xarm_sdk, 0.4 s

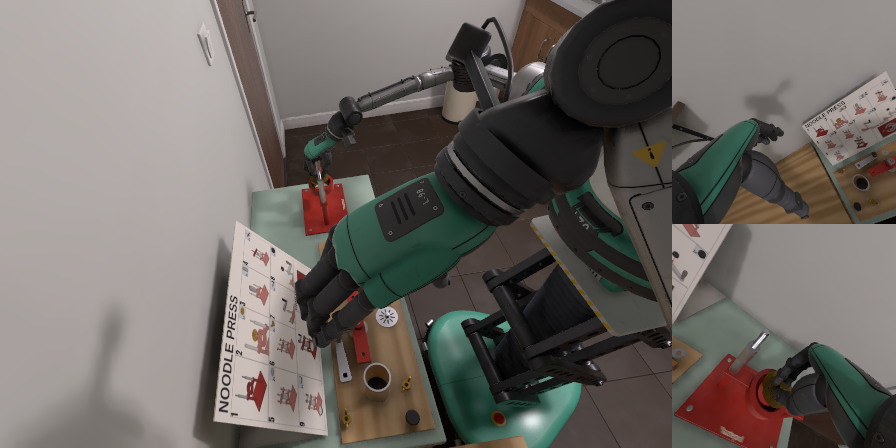R 529 -499 157, 3 -1 -100, 100 -4 3, 2, tips 15 37 124, 24 53 125, 6 56 125, -10 42 56, -22 41 51. L 512 155 562, 0 0 -100, -100 0 0, 96, tips 15 12 123, 21 -106 124, 4 -106 125, -13 -107 122, -28 -104 102. Base. Camera 553 306 837, -4 -66 -75, -98 17 -9
right.set_servo_cartesian([528.8, -499.0, 157.1, 178.3, 0.2, 87.6])
right.set_gripper_position(18)
right.move_thumb(14.9, 37.4, 123.8)
right.move_index(23.7, 52.8, 125.4)
right.move_middle(5.7, 56.2, 124.8)
right.move_ring(-10.4, 41.9, 56.3)
right.move_little(-21.9, 41.4, 51.1)
left.set_servo_cartesian([511.8, 154.6, 561.9, -180.0, 0.2, -90.0])
left.set_gripper_position(850)
left.move_thumb(15.1, 12.0, 123.1)
left.move_index(21.1, -105.7, 124.2)
left.move_middle(4.0, -106.2, 125.3)
left.move_ring(-12.5, -106.9, 121.5)
left.move_little(-28.1, -104.4, 102.2)
base.move(0.0, 0.0, 0.0)

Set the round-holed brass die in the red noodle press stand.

right.set_servo_cartesian([528.0, -498.3, 154.4, 178.1, -0.2, 87.6])
right.set_gripper_position(0)
right.move_thumb(16.2, 49.6, 119.8)
right.move_index(22.1, 46.7, 122.7)
right.move_middle(5.5, 50.5, 122.3)
right.move_ring(-10.6, 42.1, 56.2)
right.move_little(-21.2, 40.5, 51.7)
left.set_servo_cartesian([511.6, 154.8, 561.9, -180.0, 0.2, -90.0])
base.move(0.2, 0.2, 0.0)
